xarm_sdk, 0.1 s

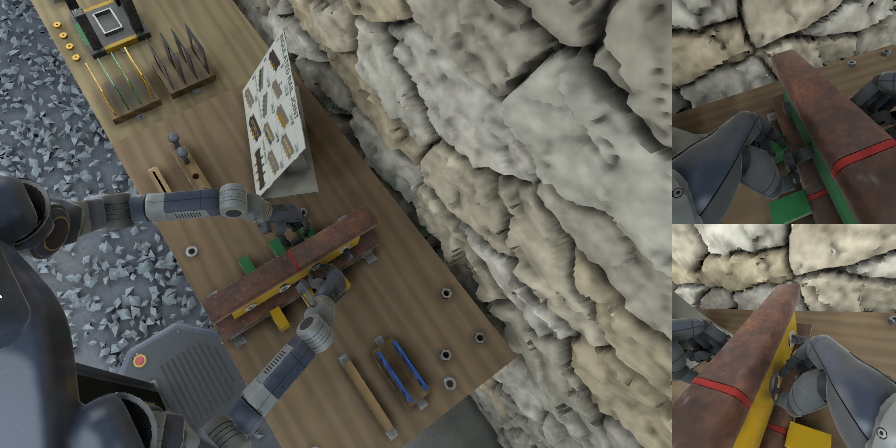R 556 -38 89, -1 71 -71, 100 1 0, 8, tips 15 30 124, 15 64 125, 6 43 72, -10 40 64, -22 40 58. L 557 74 89, 0 -44 -90, -100 -1 0, 24, tips 15 -20 124, 15 -74 125, 7 -43 74, -10 -41 65, -22 -39 59. Base. Camera 321 -341 1286, 27 30 -91, 83 -55 7
right.set_servo_cartesian([556.3, -37.8, 89.4, -179.9, -45.1, 90.4])
right.set_gripper_position(71)
right.move_thumb(14.6, 30.3, 124.0)
right.move_index(15.2, 63.6, 125.2)
right.move_middle(6.4, 43.1, 72.1)
right.move_ring(-10.1, 40.0, 64.3)
right.move_little(-21.7, 39.6, 58.5)
left.set_servo_cartesian([557.4, 73.8, 88.8, -179.9, -25.9, -89.5])
left.set_gripper_position(209)
left.move_thumb(15.0, -19.8, 124.0)
left.move_index(15.4, -73.5, 125.2)
left.move_middle(6.5, -43.2, 74.2)
left.move_ring(-9.9, -40.8, 65.5)
left.move_little(-21.8, -39.4, 59.2)
base.move(0.0, 0.0, 0.0)

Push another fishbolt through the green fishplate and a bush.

right.set_servo_cartesian([556.3, -37.1, 89.2, -179.9, -45.1, 90.5])
right.set_gripper_position(76)
right.move_thumb(14.8, 29.7, 124.1)
right.move_index(15.2, 63.9, 125.3)
right.move_middle(6.2, 43.4, 71.5)
right.move_ring(-10.2, 40.0, 64.2)
right.move_little(-21.5, 39.6, 58.8)
left.set_servo_cartesian([557.4, 73.5, 88.9, -179.9, -25.8, -89.5])
left.set_gripper_position(195)
left.move_thumb(14.9, -22.3, 124.0)
left.move_index(15.4, -71.5, 125.2)
left.move_middle(6.5, -43.1, 73.7)
left.move_ring(-9.9, -40.6, 64.9)
left.move_little(-21.4, -38.7, 59.6)
base.move(0.1, 0.1, 0.0)
